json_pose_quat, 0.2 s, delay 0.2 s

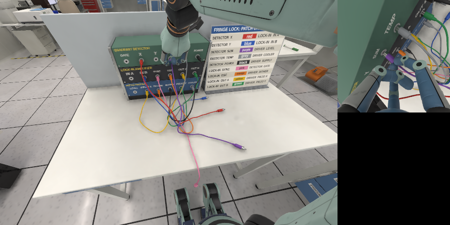R 537 119 1076, 56 0 -83, -83 -1 -56, 15, tips 0 28 103, 7 5 144, -9 5 145. Base. Head -9 49. Camera 95 198 1276, 65 -10 -75, -15 -99 0
{"arm": {"position": [0.537, 0.119, 1.076], "rotation": [0.206, -0.678, 0.674, -0.209], "gripper": 0.015, "thumb": [0.000, 0.028, 0.103], "index": [0.007, 0.005, 0.144], "middle": [-0.009, 0.005, 0.145]}, "base": [0.000, 0.000, 0.000], "head": [-0.150, 0.851]}

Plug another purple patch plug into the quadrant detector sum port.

{"arm": {"position": [0.549, 0.120, 1.077], "rotation": [0.207, -0.677, 0.674, -0.210], "gripper": 0.001, "index": [-0.008, -0.002, 0.135], "middle": [0.006, -0.003, 0.136]}, "head": [-0.153, 0.851]}
